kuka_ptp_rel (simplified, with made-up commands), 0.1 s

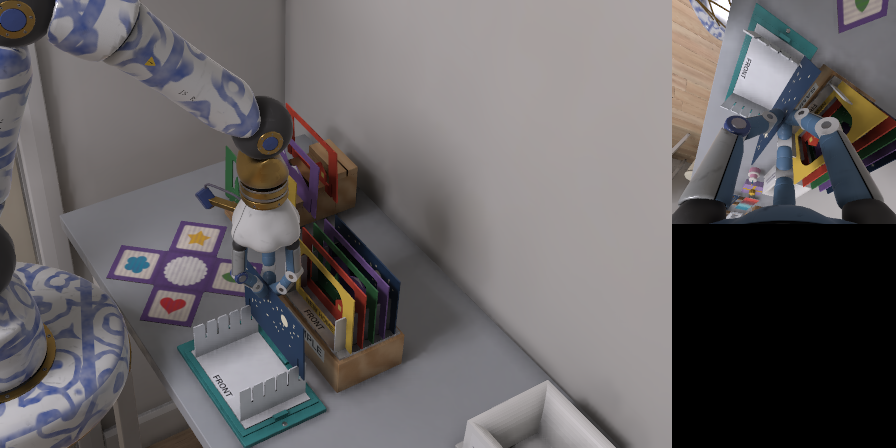R joints -7 11 -1 124 -3 44 -12, 420 31 930, 2 -3 -100, 94 35 1, 0, tips 0 -9 147, 6 4 146, -6 4 146. Torso joints 501. Base. Camera 267 -954 1888, 18 74 -65, 98 -21 4

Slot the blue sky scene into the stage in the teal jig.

PTP_REL {A1 -0.03, A2 0.85, A3 0.01, A4 0.38, A5 -0.06, A6 -1.23, A7 0.12}
